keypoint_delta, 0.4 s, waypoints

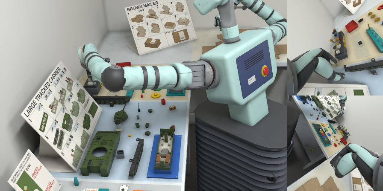R 353 718 1811, 0 100 0, -98 0 -20, 0, tips 18 37 68, 15 40 104, 5 36 62. L -303 777 1453, 1 100 -1, 36 -1 -93, 24, tips 13 -13 105, 13 -62 105, 5 -36 62. Base. Camera 919, -4 52 85, 100 9 0

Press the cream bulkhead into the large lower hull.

R500500500t500500500i500501500m500500500 L390568592521500507473499498t500506499i500491500m500500501 B500500500
